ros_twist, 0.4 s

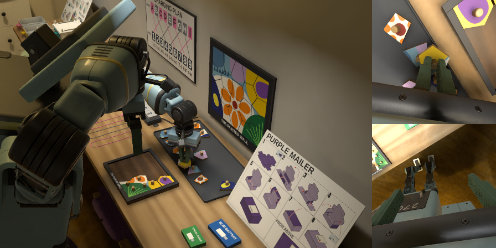R 256 -201 1293, 0 0 -100, 0 -100 0, 110. L 471 221 868, 1 0 -100, -84 54 0, 11. Base. Camera 188 -1056 1873, 19 82 -54, 97 -22 0

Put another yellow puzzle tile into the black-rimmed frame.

right_twist: {linear: {x: 0.000, y: 0.000, z: 0.000}, angular: {x: 0.00, y: 0.00, z: 0.00}}
right_gripper: {position: 0.110}
left_twist: {linear: {x: -0.241, y: -0.033, z: -0.002}, angular: {x: -0.01, y: -0.01, z: 1.32}}
left_gripper: {position: 0.007}
cmd_vel: {linear: {x: 0.000, y: 0.000}, angular: {z: 0.000}}
